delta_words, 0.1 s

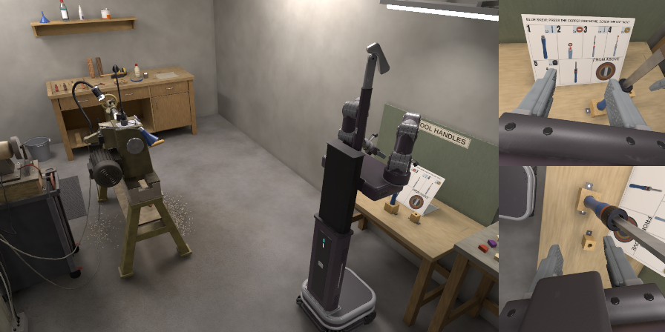R 984 1181 1975, 7 99 15, 58 -16 80, 57. L 909 1117 2143, 81 55 20, 23 0 -97, 66. Base. Camera 1524, 0 49 87, 100 0 0

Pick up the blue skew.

R left 1 near 1 tipaway 0 open 13 L right 0 tipaway 0
